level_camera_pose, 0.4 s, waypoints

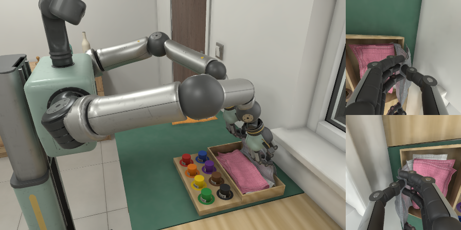R 328 596 787, 41 90 11, -87 43 -24, 0, tips 0 -5 143, 23 0 143, 0 12 148, -23 2 144. L 279 588 963, 42 90 12, 87 -43 24, 0, tips 0 4 142, 23 -7 144, 0 -13 147, -23 -3 144. Base. Camera 721, -1 46 89, 100 2 0
R582649447541590511413543476000t500500500i500500500m500500500r500500500 L570647491542590512587457524000t500500500i500500500m500500500r500500500 B500500500

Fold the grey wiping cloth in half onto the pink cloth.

R579650446541591511413542476000t500511494m500487495r500499499 L566648490542590512587457524000t500490495i500501500m500511496r500501499
